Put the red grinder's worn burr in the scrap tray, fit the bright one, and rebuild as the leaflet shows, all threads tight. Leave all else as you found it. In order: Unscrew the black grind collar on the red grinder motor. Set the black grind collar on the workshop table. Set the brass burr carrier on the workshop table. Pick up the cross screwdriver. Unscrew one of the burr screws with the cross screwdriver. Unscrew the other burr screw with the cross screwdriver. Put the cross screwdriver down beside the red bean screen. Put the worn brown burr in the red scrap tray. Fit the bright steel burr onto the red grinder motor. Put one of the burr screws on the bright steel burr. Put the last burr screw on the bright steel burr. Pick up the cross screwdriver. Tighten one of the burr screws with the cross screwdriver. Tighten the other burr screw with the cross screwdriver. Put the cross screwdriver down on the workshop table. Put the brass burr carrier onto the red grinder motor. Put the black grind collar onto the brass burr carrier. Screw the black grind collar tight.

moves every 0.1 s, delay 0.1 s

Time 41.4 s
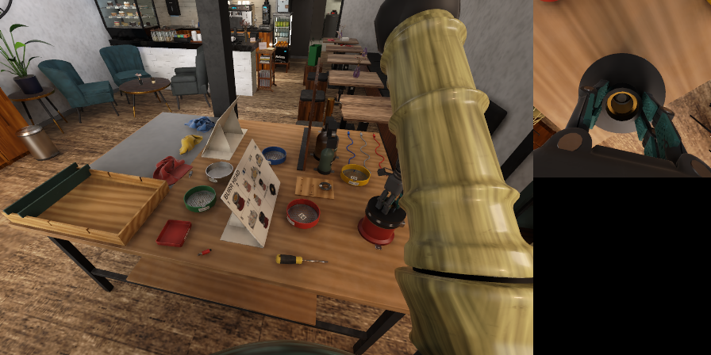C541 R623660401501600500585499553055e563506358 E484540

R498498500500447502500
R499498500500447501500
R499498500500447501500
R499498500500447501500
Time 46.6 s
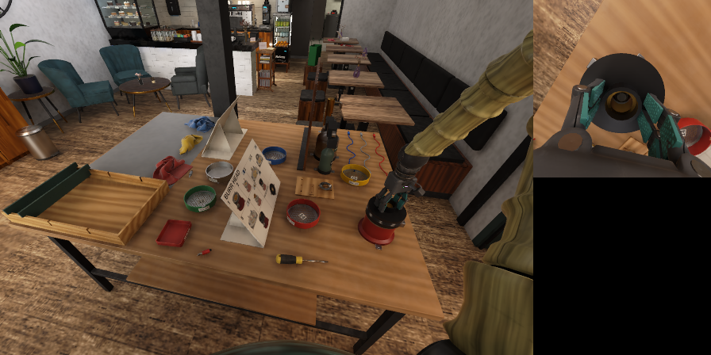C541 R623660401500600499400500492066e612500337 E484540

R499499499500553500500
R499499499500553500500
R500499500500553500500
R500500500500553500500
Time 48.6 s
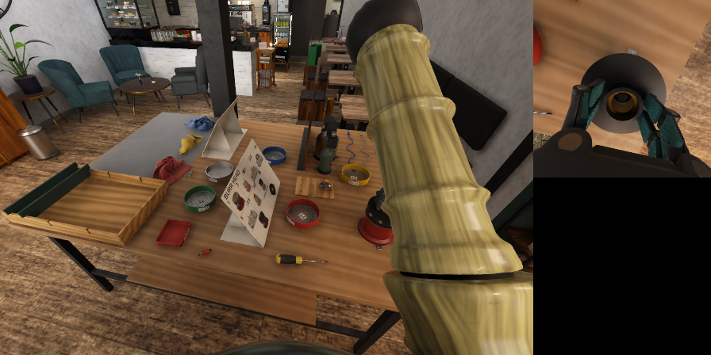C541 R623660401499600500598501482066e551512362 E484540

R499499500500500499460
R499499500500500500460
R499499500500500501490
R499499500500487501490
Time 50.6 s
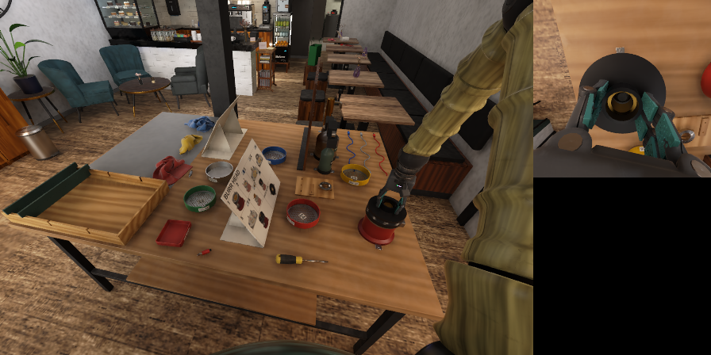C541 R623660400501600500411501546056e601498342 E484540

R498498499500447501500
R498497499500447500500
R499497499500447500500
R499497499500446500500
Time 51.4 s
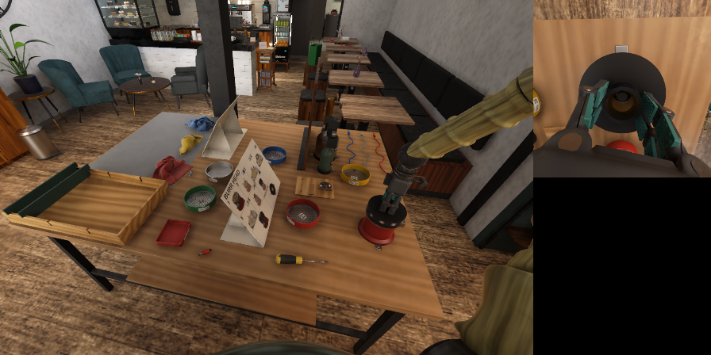C541 R622660400500600499459499409055e631506327 E484540

R500497500501448500500
R500497500501447501500e533522480
R500497500501447500500
R500497500501447500500e528524482
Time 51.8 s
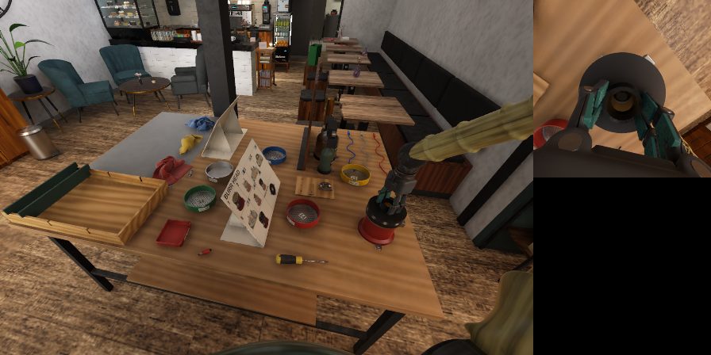C541 R622660400500600499537499407055e644515320 E484540

R500497501501447500500
R500497501501448501500
R500497501500448501500e521523485
R500497500500459501500
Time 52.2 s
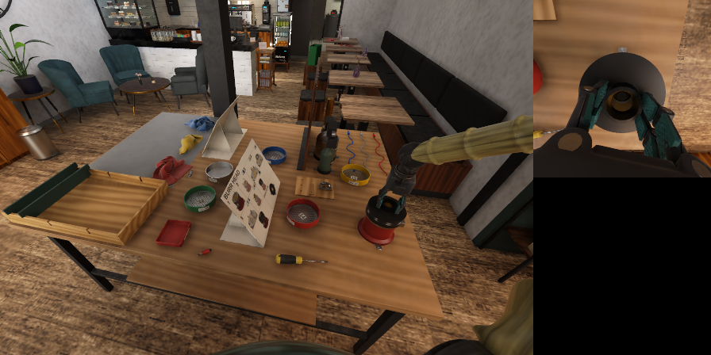C541 R622659400501600500593499463055e654524314 E484540

R500498500501480500500
R499497500
R498495500
R498494500
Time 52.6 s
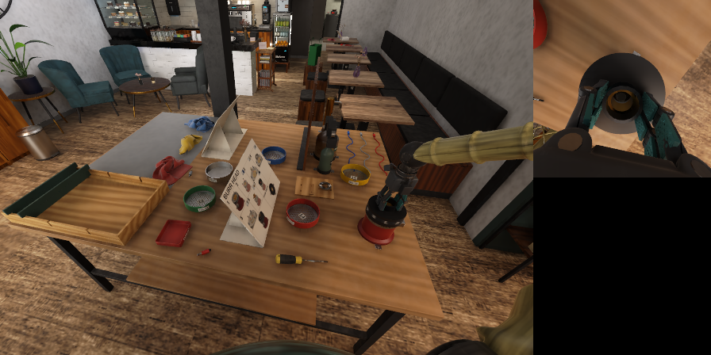C541 R622659400499600500600501500055e658529310 E484540

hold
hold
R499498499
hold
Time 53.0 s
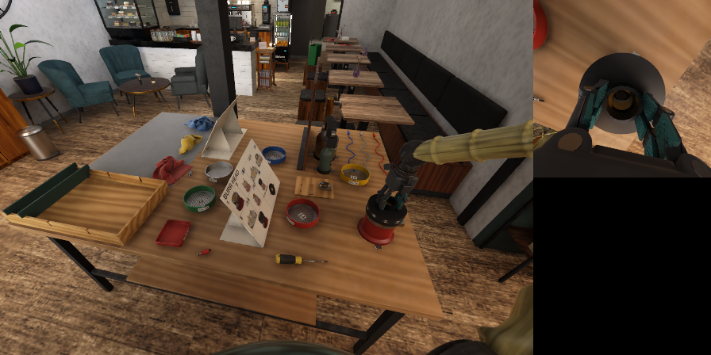C541 R622658400500600500600500500055e657528310 E484540

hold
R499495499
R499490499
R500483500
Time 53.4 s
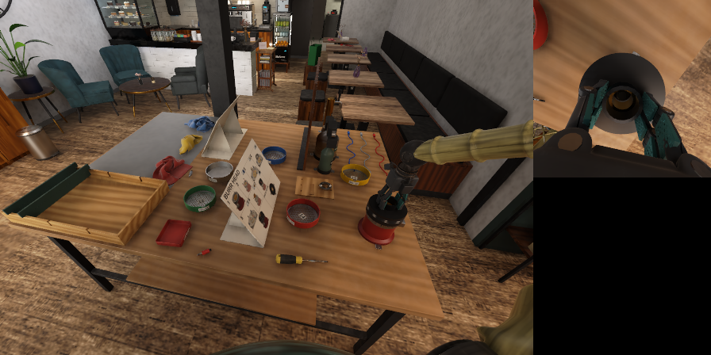C541 R622657400500600500600500499055e658527310 E484540

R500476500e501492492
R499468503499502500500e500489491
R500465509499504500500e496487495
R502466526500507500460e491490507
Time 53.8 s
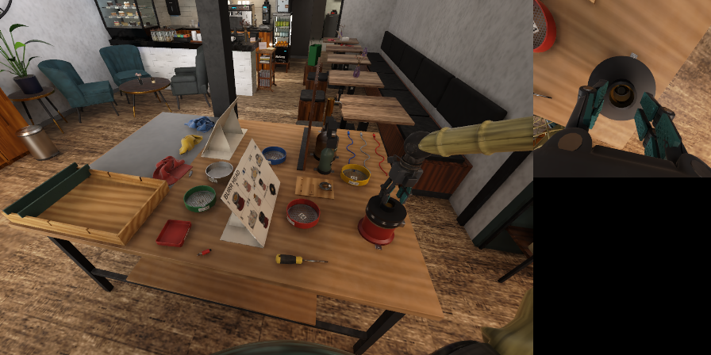C541 R622648401500600500600500498055e658524307 E484540

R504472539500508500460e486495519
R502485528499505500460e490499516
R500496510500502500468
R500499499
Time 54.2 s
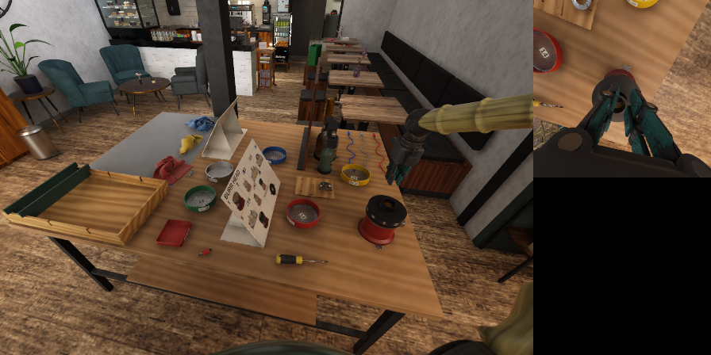C541 R624636413500600499599500489006e654521311 E484540

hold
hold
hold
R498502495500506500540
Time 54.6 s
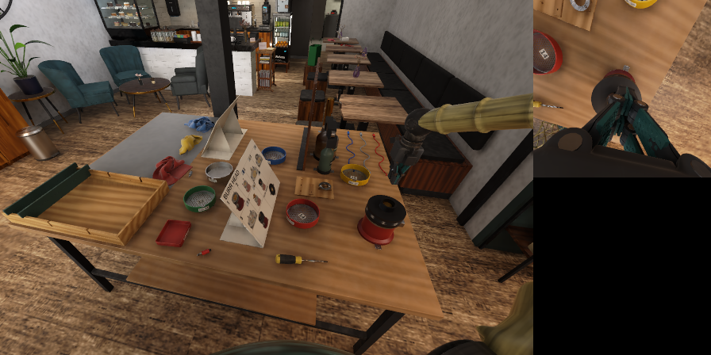C541 R624636413499600500599501489000e654521311 E484540

R498505489500512500540
R498508485500517500540
R498511484500520500540
R498512484500520500533
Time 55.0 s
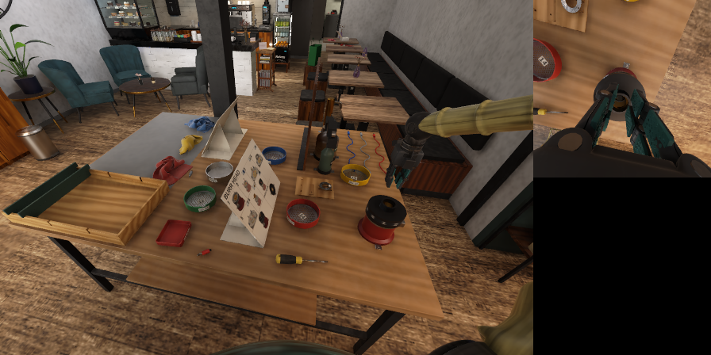C541 R623639410499600500596501473037e654519311 E484540

R498512485500519500500e496493499
R498513486500516500500e497496501
R498514488499514499500e496497504
R498515492499510499500e496500506
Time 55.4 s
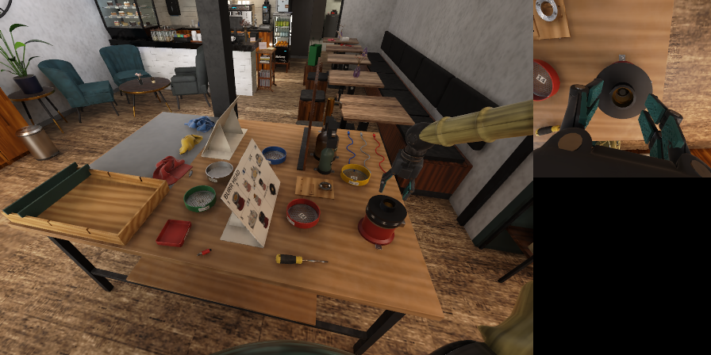C541 R623644404500600500586500450070e652515310 E484540

R499516496500506500500e498504506
R499517498
R499516499
R499515499
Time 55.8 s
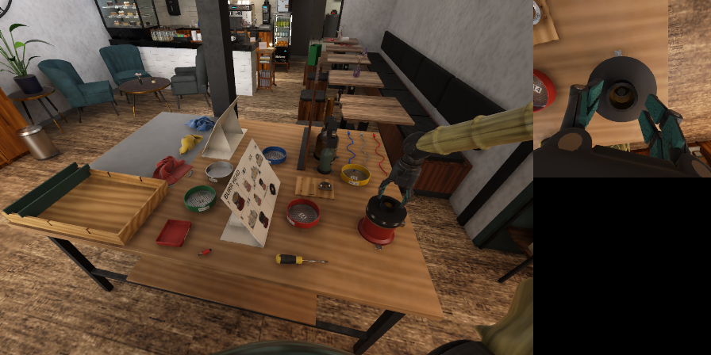C541 R623652401500600500579500439070e651516313 E484540

R499514499
R499511500
R500508500
hold
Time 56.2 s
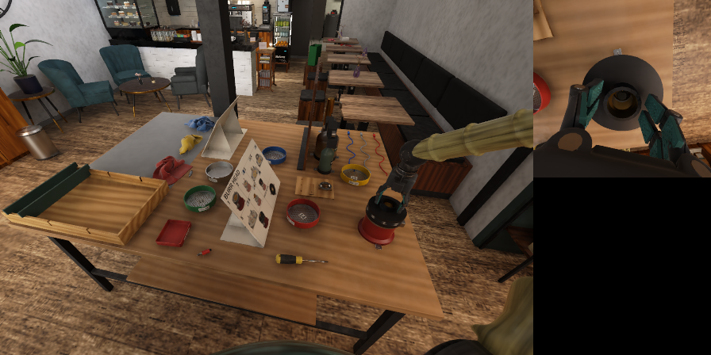C541 R623658401500600500579500439070e650519316 E484540

hold
hold
hold
R499500500500500500460
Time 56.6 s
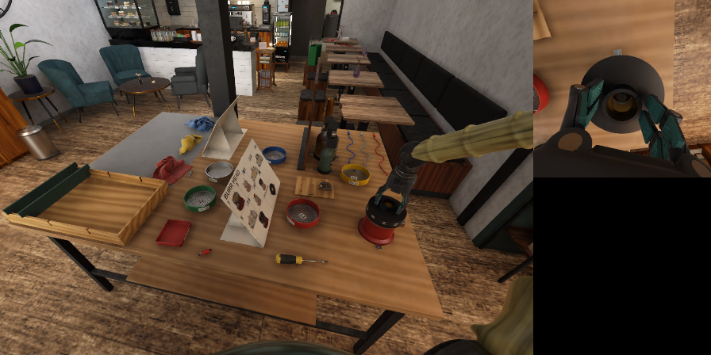C541 R623659401500600500579500439070e650520316 E484540

R499500500500500500460
R499499499500500500460
R499499500500500500460
R499499500500500500490
R499497500501500500490
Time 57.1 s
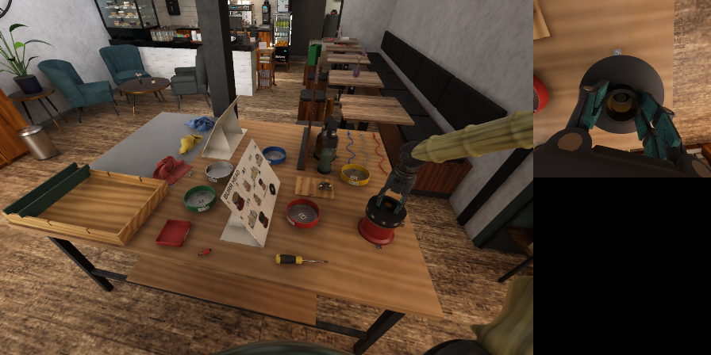C541 R623659401500600499579499439055e650520316 E484540

R499496500501500500490
R499494500
R498491500
hold
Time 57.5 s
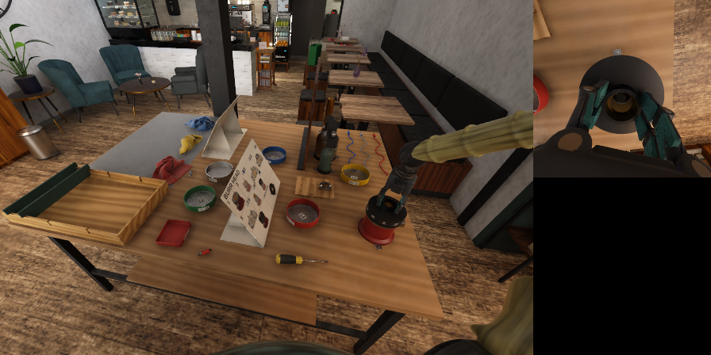C541 R623659400500600500579500439055e650519316 E484540

hold
R498495499500500500500
hold
R498498499
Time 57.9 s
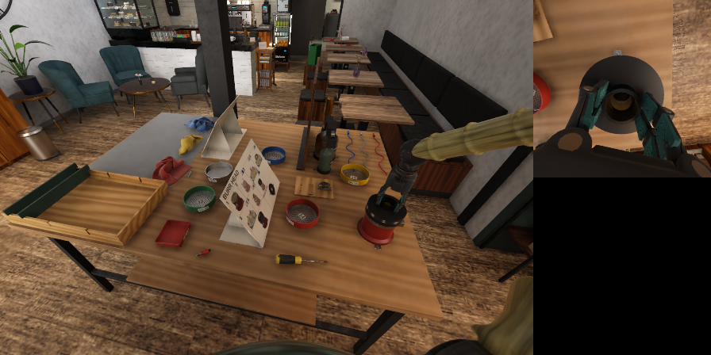C541 R621657401500600500579500439055e648518315 E484540

R498496499
R499493499
R499491499
R500490499e505500494
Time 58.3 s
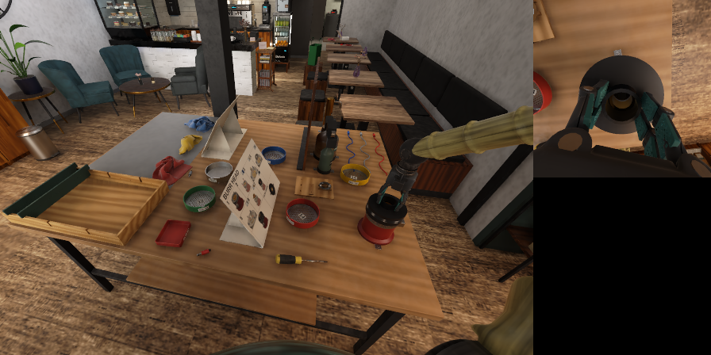C541 R622656401500600500579500439055e649517315 E484540

R500489499e504499493
R500487500e502497494
R500484500
R500483499
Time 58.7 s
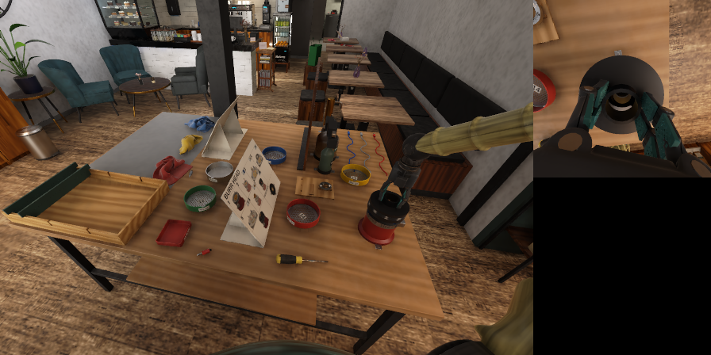C541 R623651401500600500579500439055e651517313 E484540

R499484499
R498487499
R498492499
hold
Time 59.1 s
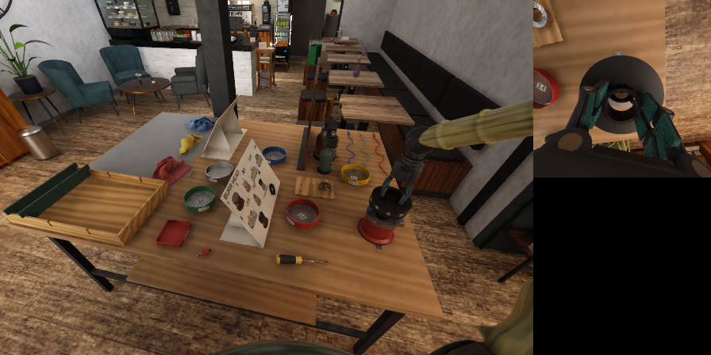C541 R622645401500600500579500439055e650513310 E484540

hold
R500498500
hold
hold
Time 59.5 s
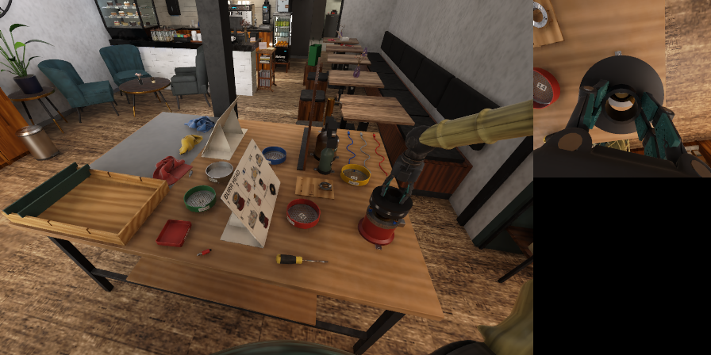C541 R623645401500600500579500439055e650513310 E484540

R499491503
R500483509
R502476523e497501505
R504474538e495507515
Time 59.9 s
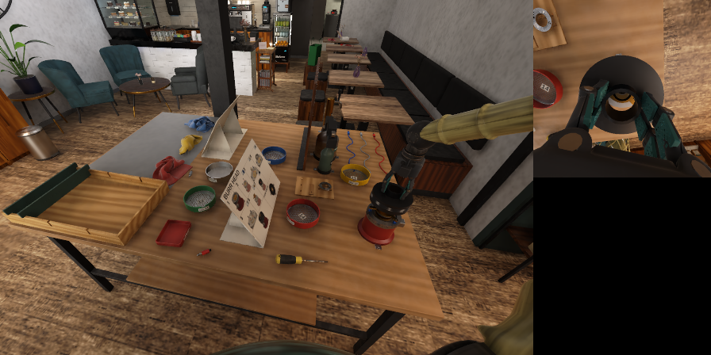C541 R623641404500600500579500439055e650512310 E484540

R506478550e490511526
R507487556e484514534
R507501554
R506511549e476517540
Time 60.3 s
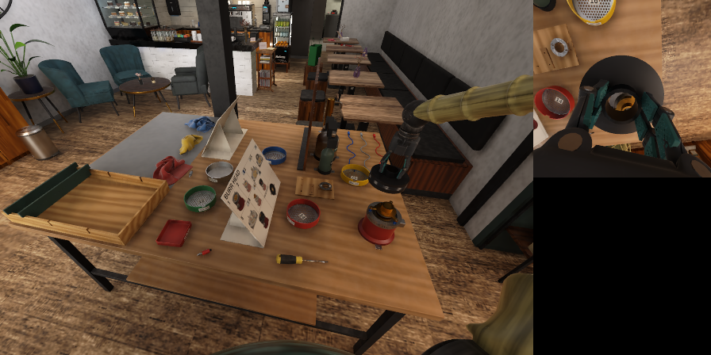C541 R626634426500600499579499439055e646517320 E484540

R505525542e477521539
R503537535
R502548525
R501554516
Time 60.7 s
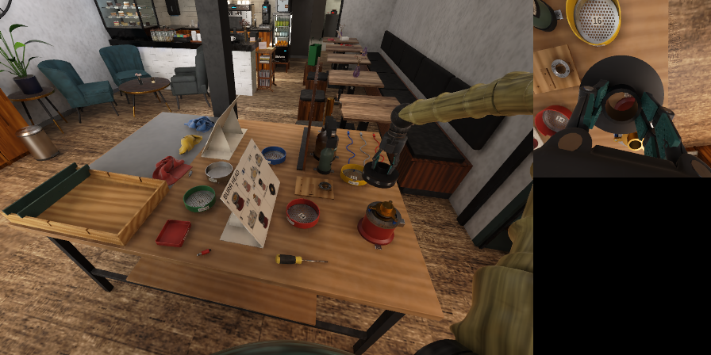C541 R628647443500600499579499439055e635527337 E484540

R501558508
R500559502
R500551500
R500539499
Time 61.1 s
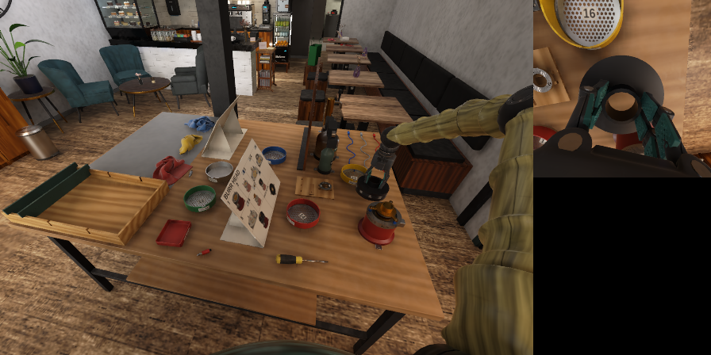C541 R629672447500600499579499439055e630542348 E484540

R500523498
hold
R498499498
hold
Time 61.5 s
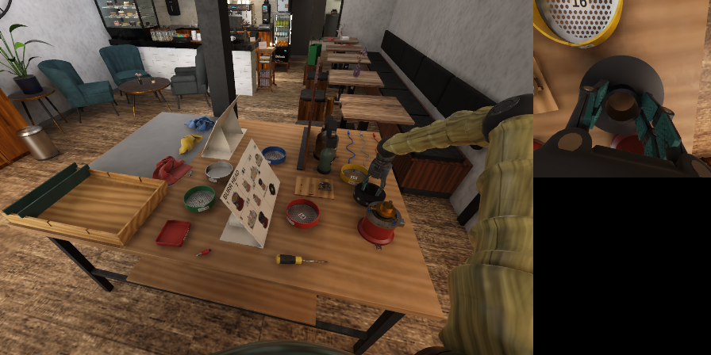C541 R628681446500600500579500439055e628549351 E484540

R498498499500500500500
R498497499
hold
R498496498
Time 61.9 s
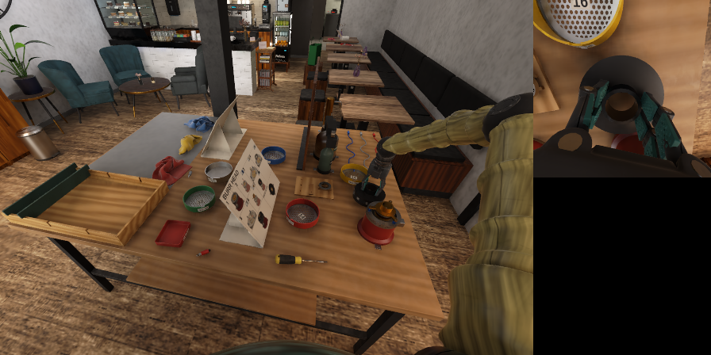C541 R627681446500600500579500439055e627548351 E484540

hold
hold
hold
R500504499
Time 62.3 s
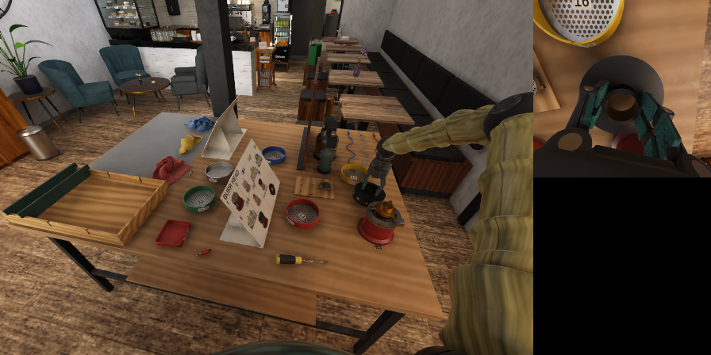C541 R628680446500600500579500439055e628548351 E484540

R500510499
R501512499
R501510500
R500506499
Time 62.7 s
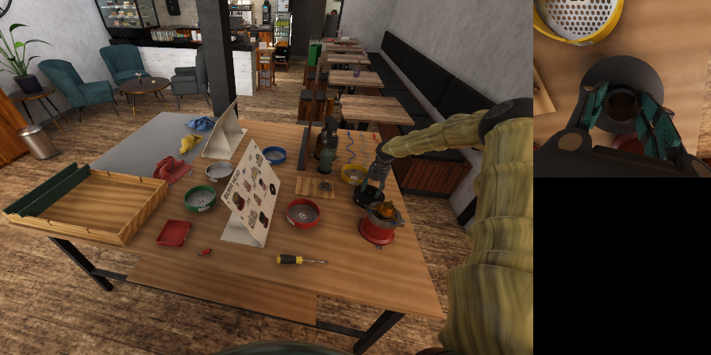C541 R629684446500600500579500439055e629551352 E484540

R499502499
hold
R498498499
hold
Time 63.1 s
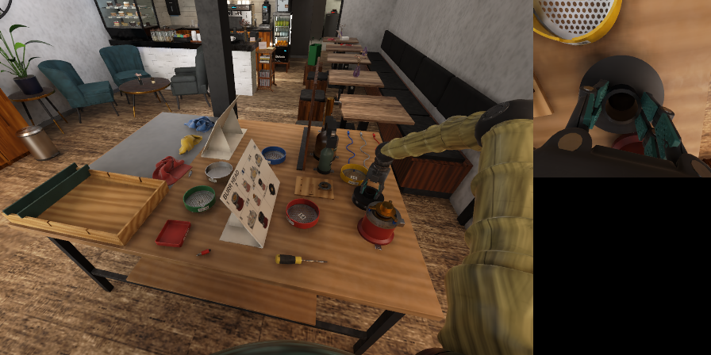C541 R628687446500600500579500439055e627552353 E484540

hold
R499499499
R499501499
hold
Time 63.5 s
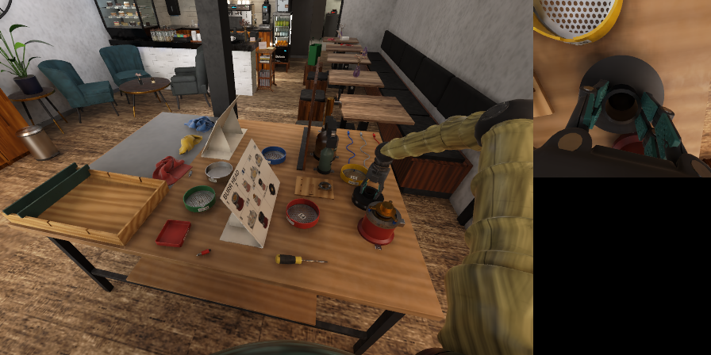C541 R628687446500600500579500439055e627552353 E484540

hold
hold
R501501500
R501502500500500500515
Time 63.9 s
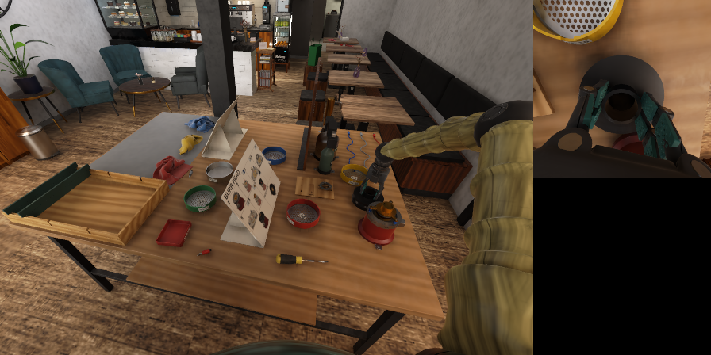C541 R629687446500600500579500439055e628553353 E484540

R500502499500500500513
hold
hold
hold
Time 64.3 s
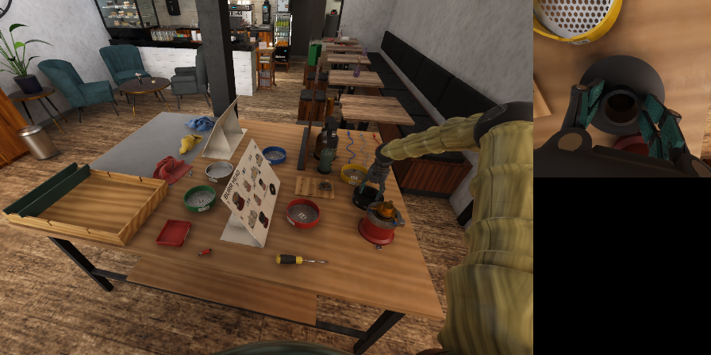C541 R629688446500600500579500439068e628553353 E484540

R499498500
hold
hold
hold
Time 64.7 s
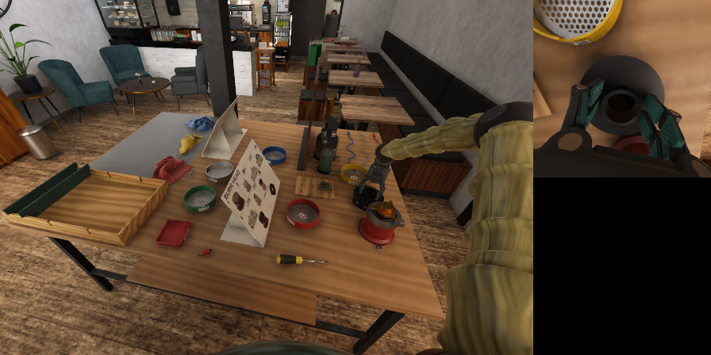C541 R629687446500600500579500439068e628553353 E484540

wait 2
R500499499
R500500500
R500500500
hold
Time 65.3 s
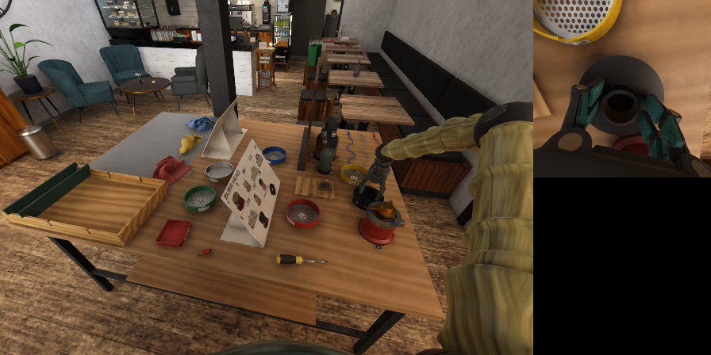C541 R629687446500600500579500439068e628553353 E484540

hold
R499487499
R499473499
R499456498503497501500e515473482
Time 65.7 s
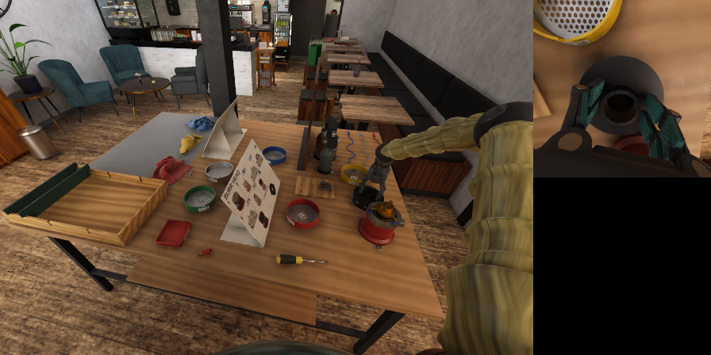C541 R629686446500600500579500439068e628552353 E484540

R499446495506494501500e525469472
R499445489508492501500e539477459
R498450485509490502500e552494447
R498460483510489502500e555510444
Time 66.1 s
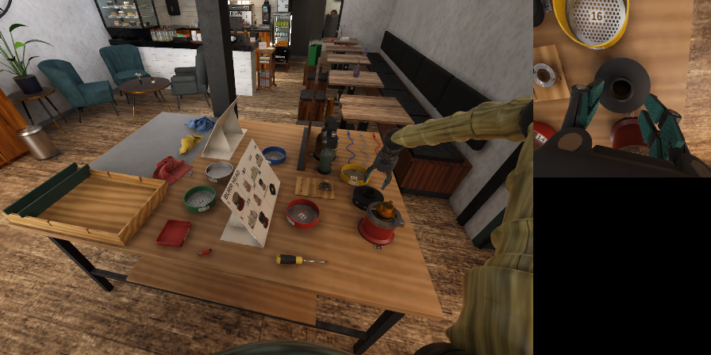C541 R629668445499600506583504444068e639540340 E484540

R498471482510489501500e550520446
R497478481510490501500e545529448
R496479481510490500500e541539450
R496482481510491500500e535544453
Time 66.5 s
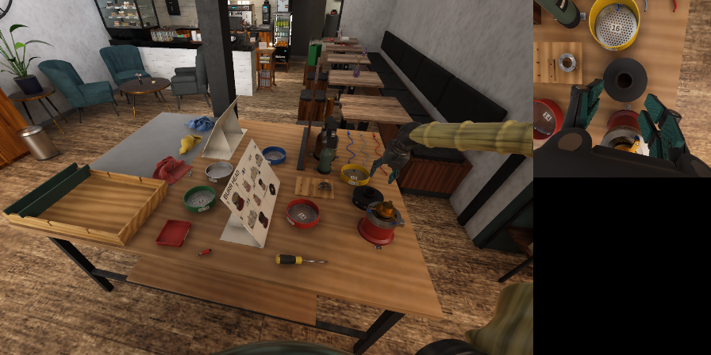C541 R627652437494597522591515461068e661548317 E484540

R496488481510492500500
R495492482509492499500
R494493482508492499500
R493493482508492499500e513568465
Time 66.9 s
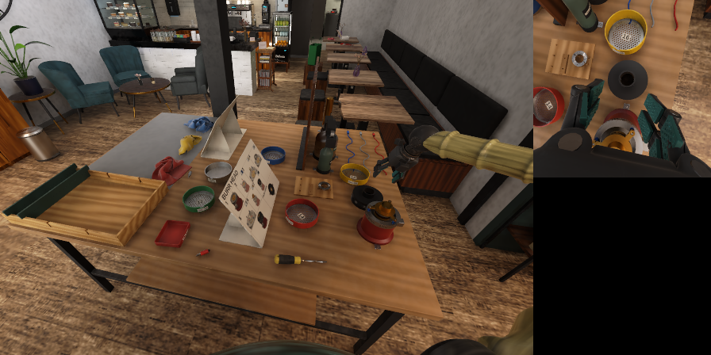C541 R624646429490593536595519476068e671568298 E484540

R493494480509492498500e508567465
R493497476512490497500e505563459
R493499472514489497500e503557453
R494499470515489496500e502547449
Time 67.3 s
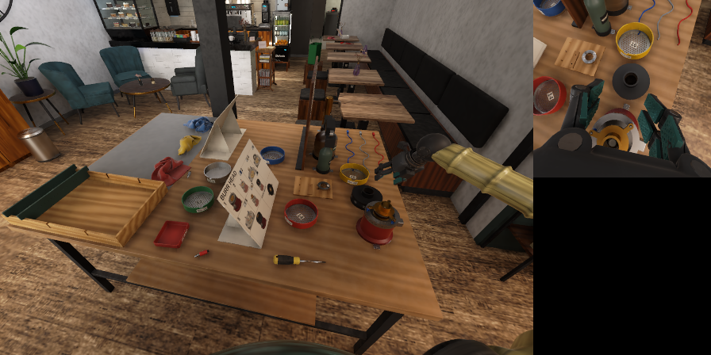C541 R620644420486587548598520492068e673595281 E484540

R494502469517488495500e498547445
R493506467520487493500
R493509468521487493500
R495510475519489493500e492528447
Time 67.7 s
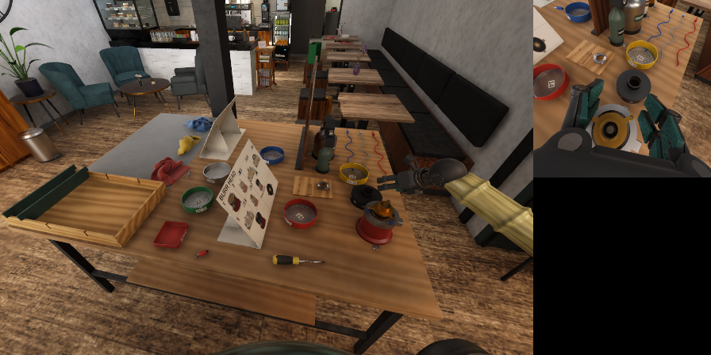C541 R618645407482573566598512514068e672616259 E484540

R497511485514492494500e497508463
R498508494507495497500e500500481
R500505499502498499500e500500492
R502503500e500499497
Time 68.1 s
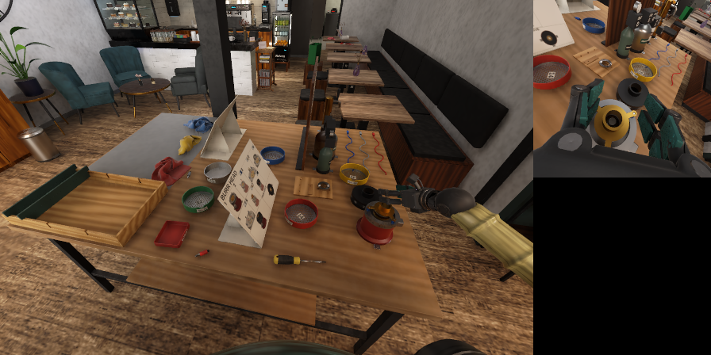C541 R618647400478560577596500527068e672623244 E484540

Re501498497
hold
R503505502500500501490
R502512502e504490501
